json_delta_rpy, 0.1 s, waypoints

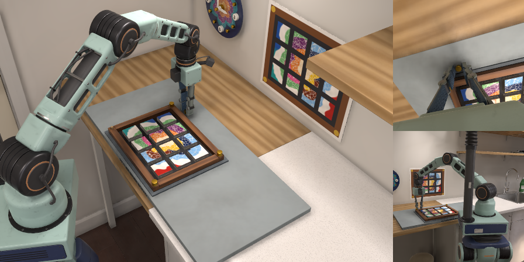R 444 466 43, 0 0 -100, 42 -91 0, 23. Base. Camera 305 -756 1000, 11 75 -65, 99 -14 0

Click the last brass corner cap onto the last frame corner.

{"arm": {"position": {"x": 0.0, "y": -0.1, "z": -0.4}, "rotation": {"roll": 0.1, "pitch": 0.0, "yaw": 0.3}, "grip": 0.00}, "base": {"forward": 0.1, "left": 0.7, "turn_left": 0.0}}
